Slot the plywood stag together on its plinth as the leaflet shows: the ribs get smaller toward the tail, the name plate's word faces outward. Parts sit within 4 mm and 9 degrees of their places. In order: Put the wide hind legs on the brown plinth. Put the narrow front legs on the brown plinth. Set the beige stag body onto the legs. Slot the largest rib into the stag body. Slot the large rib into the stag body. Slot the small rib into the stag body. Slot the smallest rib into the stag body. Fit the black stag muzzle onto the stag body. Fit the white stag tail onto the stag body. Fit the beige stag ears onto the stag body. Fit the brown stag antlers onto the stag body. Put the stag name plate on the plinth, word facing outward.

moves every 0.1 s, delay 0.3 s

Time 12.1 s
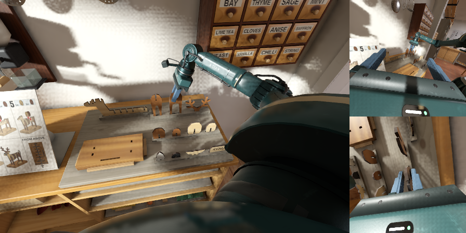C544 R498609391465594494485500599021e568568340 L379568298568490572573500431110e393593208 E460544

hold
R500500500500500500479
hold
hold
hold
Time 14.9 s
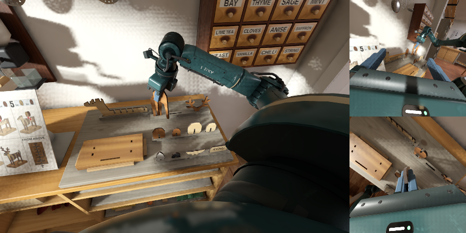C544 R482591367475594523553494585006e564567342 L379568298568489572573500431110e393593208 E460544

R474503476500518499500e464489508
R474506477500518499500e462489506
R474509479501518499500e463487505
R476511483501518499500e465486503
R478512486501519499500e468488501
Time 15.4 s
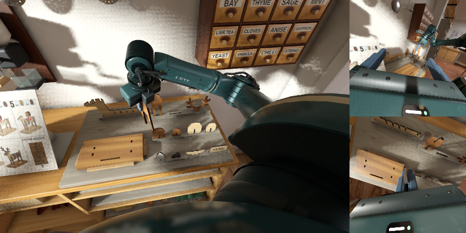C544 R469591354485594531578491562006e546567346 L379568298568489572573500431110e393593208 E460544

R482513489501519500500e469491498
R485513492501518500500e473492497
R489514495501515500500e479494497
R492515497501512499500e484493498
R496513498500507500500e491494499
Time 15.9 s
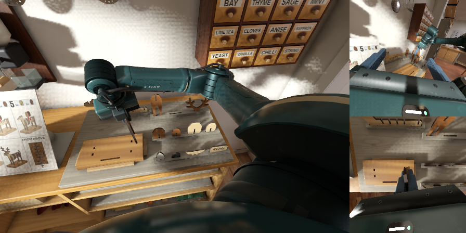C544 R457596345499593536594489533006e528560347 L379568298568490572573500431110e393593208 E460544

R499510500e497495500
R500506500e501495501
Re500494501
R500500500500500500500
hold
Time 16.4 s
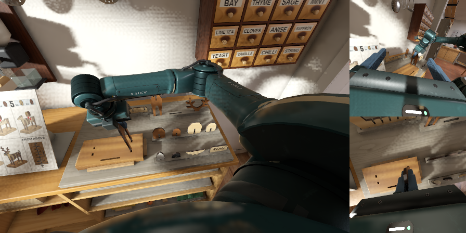C544 R453603344506593537598488515006e521557346 L379568298568489572573500431110e393593208 E460544

hold
R500503500
R499507501501500499500
R499508501
R499505500
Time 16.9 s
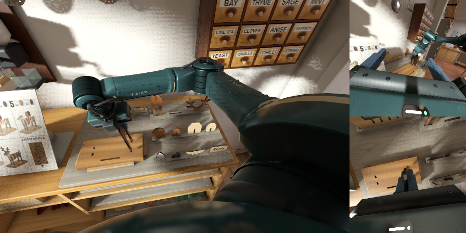C544 R453604344506593537598488515006e521556347 L379568298568490572573500431110e393593208 E460544

R499502501
R499502503
R498502504
R498502504
R497502501
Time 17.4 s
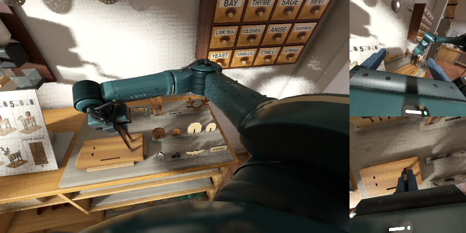C544 R453606344507593537598487515006e521557347 L378568299568489572573500431110e393593208 E460544

R496502499501501501500
R498502497500500503500
R501502496499499504500
R504502500499499506500
R505502502498499507500
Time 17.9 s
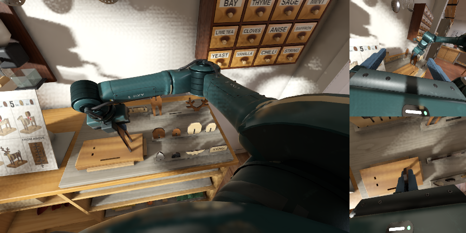C544 R452606344508592537598486515006e519557346 L378568298568490572573500431110e393593208 E460544

R506502502498500508500
R506501501499500506500
R504500500500500503500
hold
hold
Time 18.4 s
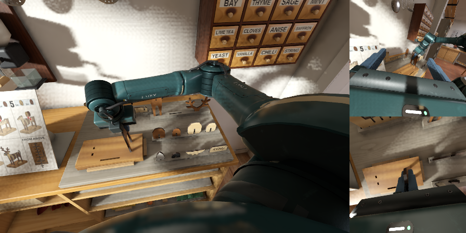C544 R454607344497593536599498516006e527558347 L378568298568490572573500431110e393593208 E460544

hold
hold
R501501501
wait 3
R501503500
R501506500
R501507500
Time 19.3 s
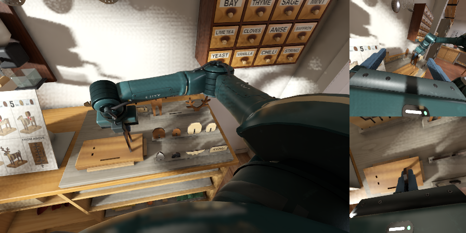C544 R455607345495593536599500516006e529559348 L379568298568489572573500431110e393593208 E460544

R501505500500500500510
hold
hold
hold
hold
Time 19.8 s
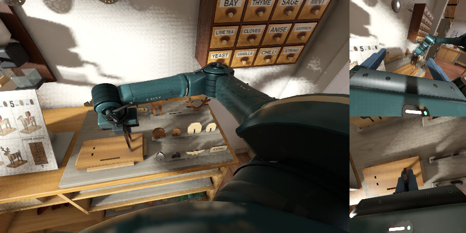C544 R455610345495593536599500516011e530560348 L379568298568489572573500431110e393593208 E460544

R500500500
hold
hold
hold
hold
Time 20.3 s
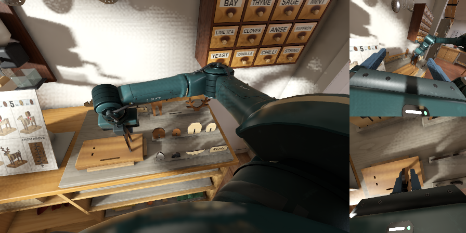C544 R455610345495593536599500516016e530560348 L379568298568490572573500431110e393593208 E460544

R500496500
R500490499
R500482497
R501477495
R501469494
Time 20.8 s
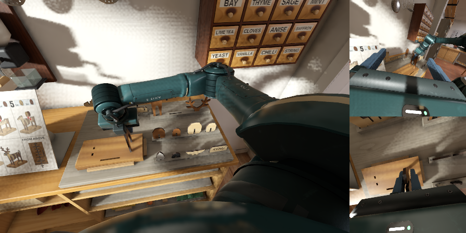C544 R455609345495593536599500516016e530559348 L379568298568490572573500431110e393593208 E460544

R502466495500499500500e498477503
R503473502501493501500e508474504
R505484511502486502504e521482504
R508492517502482503500
R509495521502482503500
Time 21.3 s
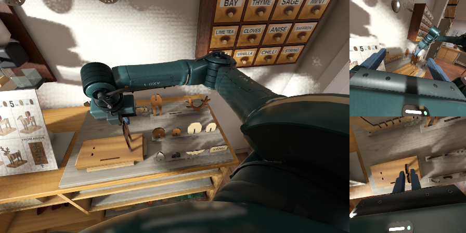C544 R456596342494593536599500516016e529553349 L379568298568489572573500431110e393593208 E460544

R509496522502482504500
R509497523502482504500
R510498523503481504500
R510498523503481504500
R509498522502482503500
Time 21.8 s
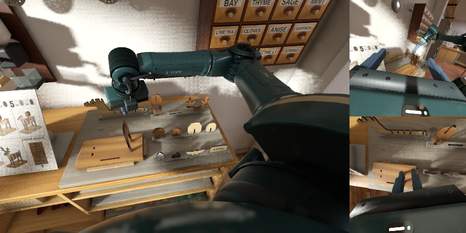C544 R460590352477591535588504547020e544548350 L379568298568489572573500431110e393593208 E460544

R509498522502482503500
R509499522502482504500
R510499522503482504500
R510499522503482504500
R510499522503481503500
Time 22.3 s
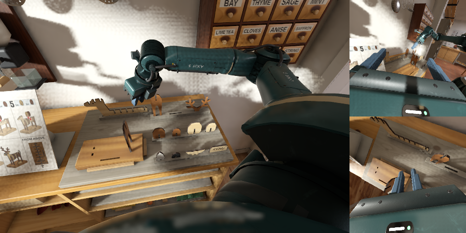C544 R465589364461588528567506574020e560548347 L379568298568489572573500431110e393593208 E460544

R510500522502482503500
R510500520502482504500
R510501519503482504500
R508501518503481504500
R507502516503481504500
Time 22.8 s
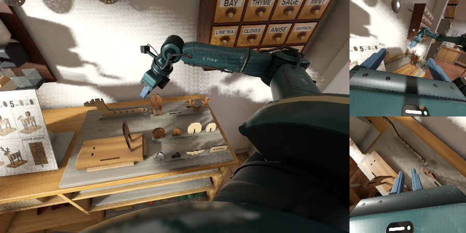C544 R471589376448584516539506592020e570549344 L379568298568489572573500431110e393593208 E460544

R507503514503482503500
R507503512503482503500
R505504510503482504500
R504506508502484503500
R504509506502488502500e493502503
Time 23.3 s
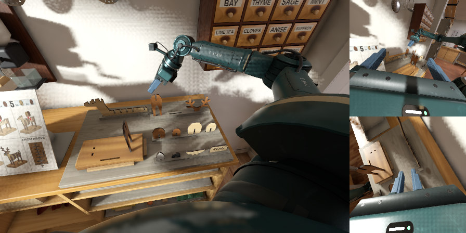C544 R475590383440580503509504599020e572551343 L379568298568490572573500431110e393593208 E460544

R502510504501493501500
R501509501
R500506500
R500503500
hold
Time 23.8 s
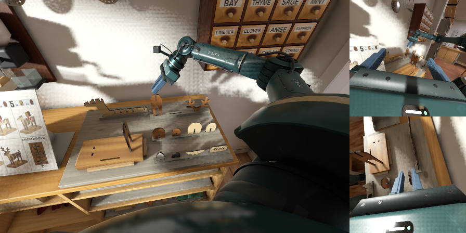C544 R477594387437577490484500599020e569553344 L378568298568490572573500431110e393593208 E460544

hold
hold
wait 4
R499509500
R499520500501500501500
R499530500
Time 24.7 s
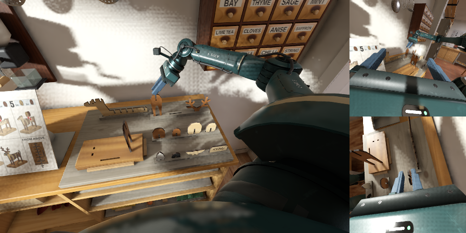C544 R477595387437577490484500599020e569553344 L379568298568490572573500431110e393593208 E460544

R500532500
R500527500
R500519500
R499510500
R500504500
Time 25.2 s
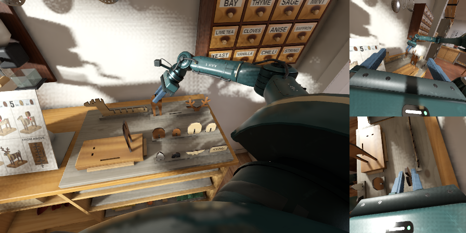C544 R477608387436577491484499599020e568557343 L379568298568490572573500431110e393593208 E460544

hold
R501501500500500500480
hold
hold
hold
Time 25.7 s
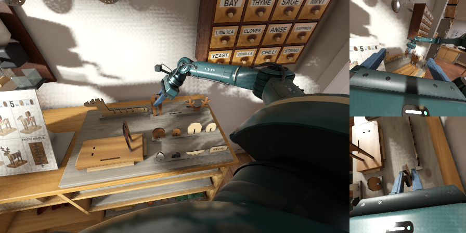C544 R477611387436577491484499599020e567559343 L379568298568490572573500431110e393593208 E460544

hold
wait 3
R500497500
R500494500
R500488500
R499484500500501499500
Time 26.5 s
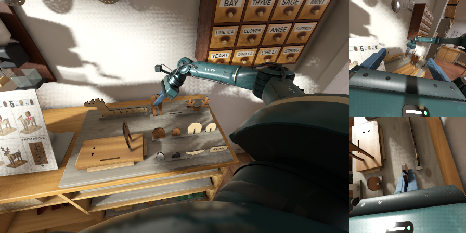C544 R477612387436577491484499599006e567559343 L379568298568490572573500431110e393593208 E460544

R494485497500508499500
R489489493501514499500
R484492488501518499500
R480493484501519500500
R475495480501518500500
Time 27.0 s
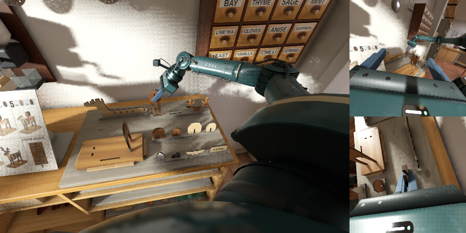C544 R475605386437577495492499600006e569557343 L379568298568490572573500431110e393593208 E460544

R473494478501518499500
R471494476501518499500e483497507
R471495476501519499500e478499508
R471496476501519499500e471501509
R472496477501519499500
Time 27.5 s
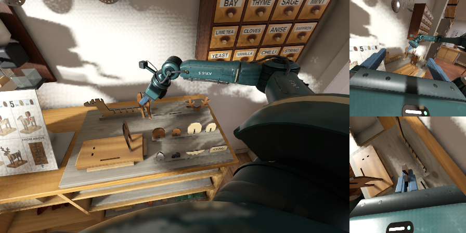C544 R463602377440578518524496597006e568554344 L379568298568490572573500431110e393593208 E460544

R472496477501519499500
R472496476501519499500
R472496476502519499500
R472497476502519499500
R472498475501519499500
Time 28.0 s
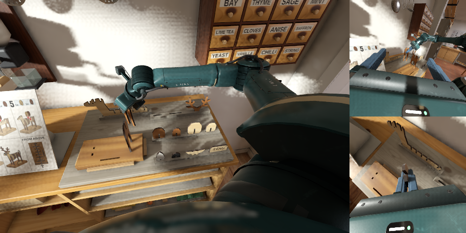C544 R448600364451578538555494583006e552555348 L379568298568490572573500431110e393593208 E460544

R472498475501519499500
R472499476501519499500
R473500475502518499500
R475500476502518499500e449496480
R478501478501518499500e452487479
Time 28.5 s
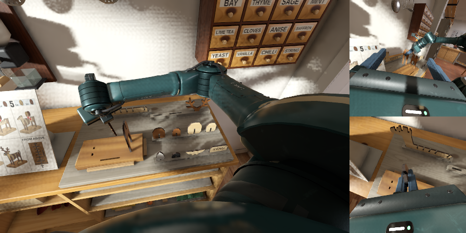C544 R433598352469578554580491560006e524558347 L379568298568490572573500431110e393593208 E460544

R480502481501518499500e455484477
R483504484501518499500e461487476
R487506487501516500500e469490478
R491508490501512500500e477492482
R495509494501506500500
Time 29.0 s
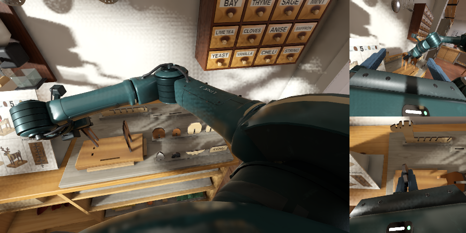C544 R421599340490577563595488530006e497555336 L379568298568490572573500431110e393593208 E460544

R498509498
R500506500
R500503500
R500501500
hold
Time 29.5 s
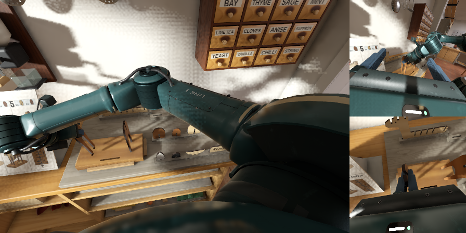C544 R418603337500576565598487516006e487552328 L379568298568489572573500431110e393593208 E460544

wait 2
R500503499
R500506499
R500506499
R500504500
R499503502
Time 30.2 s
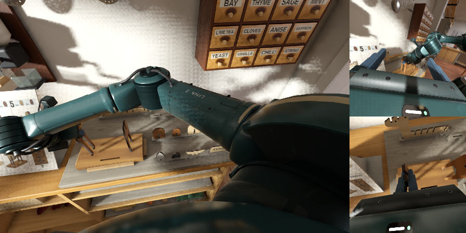C544 R417604337499576565598487516006e487553328 L379568298568490572573500431110e393593208 E460544

R499502503
R498502504500501500500
R497502504
R496502501
R496502498501501501500
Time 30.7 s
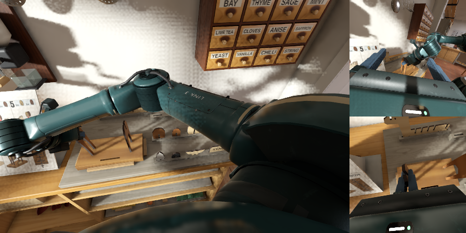C544 R417606337500576565598487516006e487554328 L378568299568489572573500431110e393593208 E460544

R499502496500500503500
R502502496499499504500
R504501500498498506500
R506502502498499507500
R506502502498500507500
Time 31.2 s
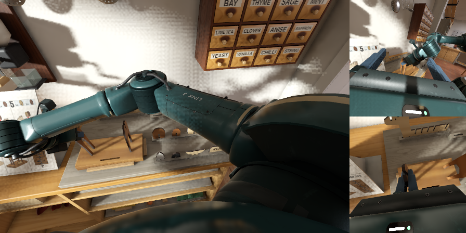C544 R416606337500575566598487514006e486554327 L379568298568489572573500431110e393593208 E460544

R506502501498501506500
R504501500
hold
hold
R501503500
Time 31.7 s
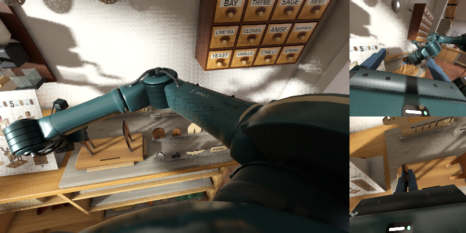C544 R419607337491576564599498516006e492555332 L379568298568489572573500431110e393593208 E460544

R501506500
R501507500
R500505500500500500510
hold
hold
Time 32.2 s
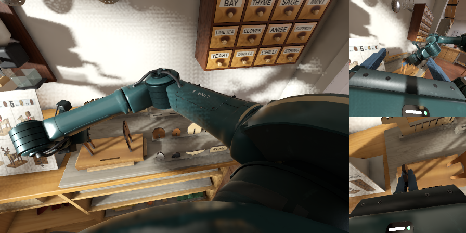C544 R420608337490576564599500516006e493556333 L379568298568490572573500431110e393593208 E460544

hold
hold
hold
hold
hold
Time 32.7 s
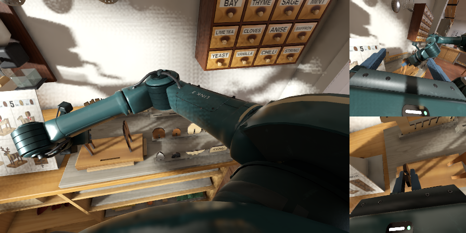C544 R420609337490576564599499516016e493557333 L379568298568490572573500431110e393593208 E460544

R500496498
R501491497
R501484494
R501479493
R501472490e497477501
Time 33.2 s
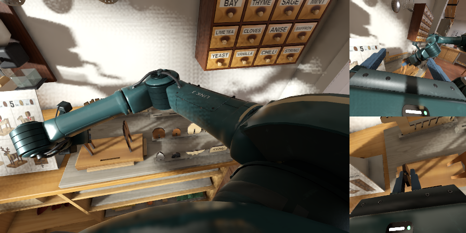C544 R420608337490576564599499516016e493557333 L379568298568490572573500431110e393593208 E460544

R502469490500499500500e497473501
R502472499500493500500e508477508
R503481510500486500505
R503491522500482500500
R503497529500481500500
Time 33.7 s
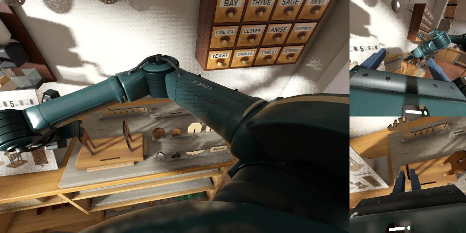C544 R420595332489576564598500517016e492548333 L379568298568489572573500431110e393594208 E460544

R503503532500482500500
R504506532500482500500
R504507531500481501500
R505507531500481501500
R505508530500482501500
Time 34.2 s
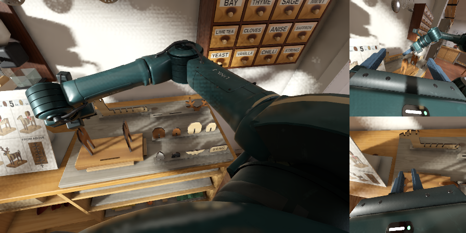C544 R422592345469576557588500547021e506543342 L378568298568489572573500431110e393593208 E460544

R505510530500482501500
R505511530500482500500
R506511530500482500500e523502504
R506511528500481501500e521501503
R507512528500481501500
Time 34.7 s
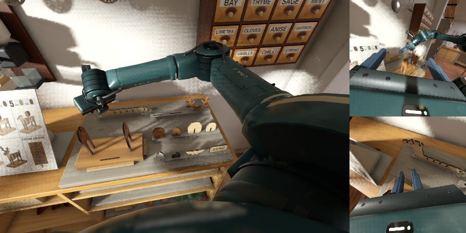C544 R425596362451576544567500574021e524546348 L379568298568489572573500431110e393593208 E460544

R507514528501481501500
R508514527501481500500
R508514526501481500500
R508514525501482501500
R508515521501482501500
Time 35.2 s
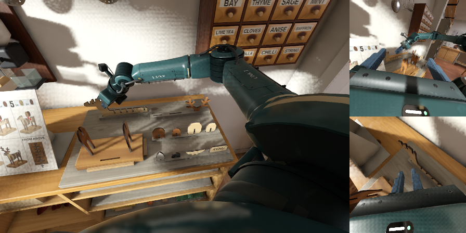C544 R428603377439575525539500592021e534548350 L379568298568490572573500431110e393593208 E460544

R507514517501481500500
R506514513500480500500
R506514511500481501500
R505514508501484501500
R504514505501488500500
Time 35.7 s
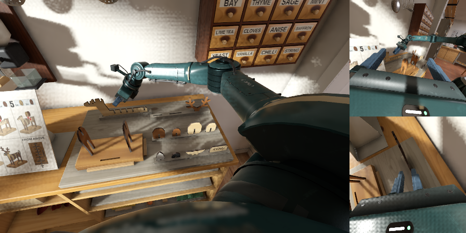C544 R432610387434575507510500599021e534556349 L379568298568490572573500431110e393593208 E460544

R502513502501493500500 L500500500
R500511500
R500506500
R500502500500500500500
hold
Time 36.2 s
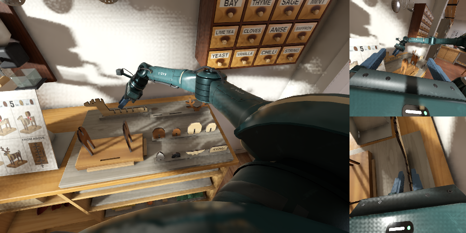C544 R435617391434574490485500599021e525563346 L379568298568490572573500431110e393593208 E460544

hold
hold
R500509499
R500518499
R500521499
R500516501
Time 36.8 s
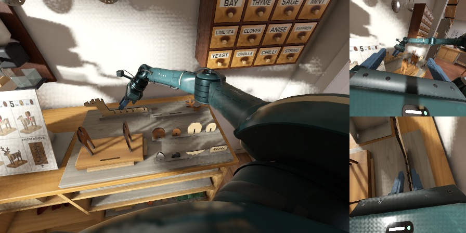C544 R435619391434574490485500599021e525564346 L379568299568490572573500431110e393593208 E460544

R500511500
R500505500
R500502500
hold
R500500500500500500480
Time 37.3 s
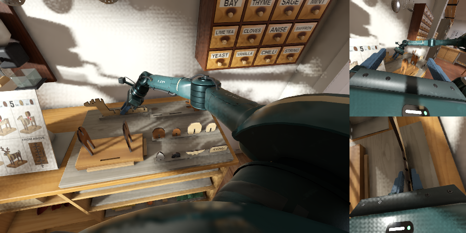C544 R435627390434574490484500599021e522568344 L379568299568490572573500431110e393593208 E460544

hold
hold
hold
hold
hold
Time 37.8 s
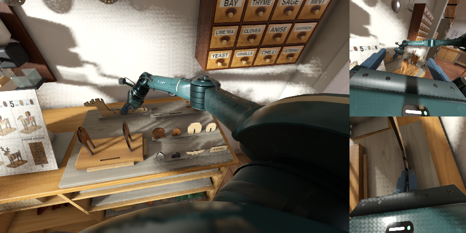C544 R435628390434574490485500599006e522568344 L379568299568489572573500431110e393593208 E460544

R500498500
R500494500
R500487500
R500480499
R500476492
R501475482
R501472471
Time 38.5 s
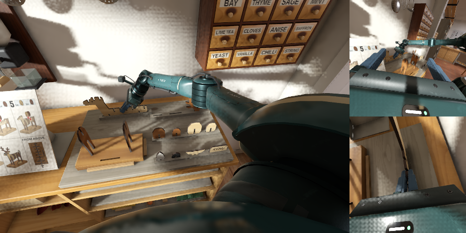C544 R435624390434574490485500599006e523567344 L379568299568490572573500431110e393593208 E460544

R502468464
R502467458
R501466455
R501466454499499499500
R501467454e514477502
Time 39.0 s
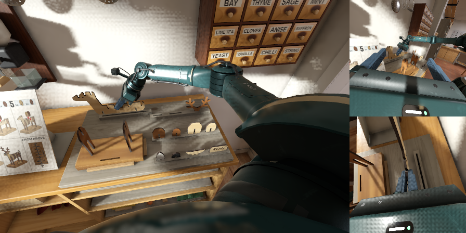C544 R435609378434574491485499599006e536559348 L379568299568489572573500431110e393593208 E460544

R501468454
R501470455
R501474458
R501480464
R501489471
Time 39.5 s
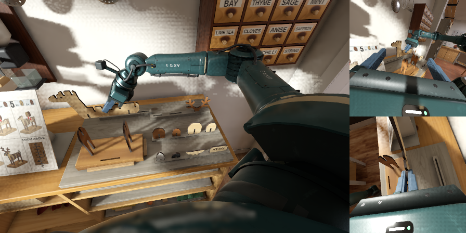C544 R435592354434575490485499599006e546548350 L379569299568489572573500431110e393593208 E460544

R501497478
R500504487
R500507495
R500506499
R500503500
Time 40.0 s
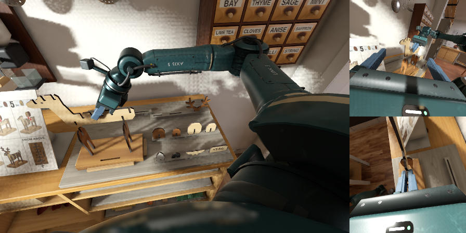C544 R436585338434575490484500599006e547544350 L379569299568489572573500431110e393593208 E460544

hold
hold
hold
R499502501500500501500
R498504501
R499507500
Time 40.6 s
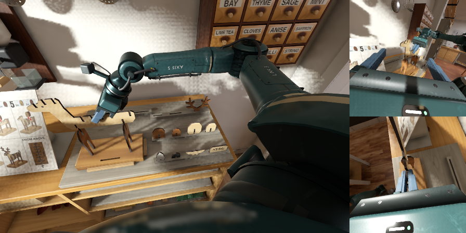C544 R436587338434575490484500599006e547545350 L379569299568489572573500431110e393593208 E460544

R500508500
R500508500
R500508500
R500509500
R500509500
